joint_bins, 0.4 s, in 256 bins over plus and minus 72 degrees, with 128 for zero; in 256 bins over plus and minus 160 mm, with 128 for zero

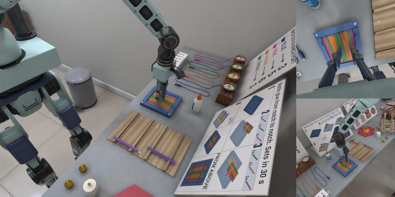R joints -39 58 6 80 -8 43 41, 459 391 48, 0 -1 -100, 13 -99 1, 30. Torso joints 430. Base. Camera 762 -125 606, -42 58 -69, 79 61 3

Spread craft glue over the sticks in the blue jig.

96 127 97 134 117 108 168 112 128 128 128 128
